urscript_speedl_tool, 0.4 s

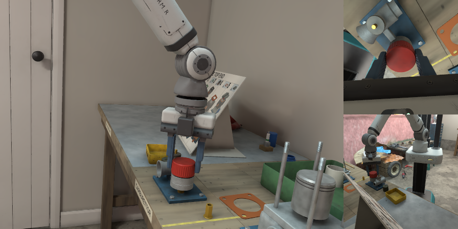R 50 233 605, 0 100 0, 97 0 -23, 51. Camera 307, 2 20 98, 100 -10 0

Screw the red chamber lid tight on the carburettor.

speedl(in_tool([0.000, 0.000, 0.000, -0.01, 0.01, 0.01]), a=5)
rq_move(111)
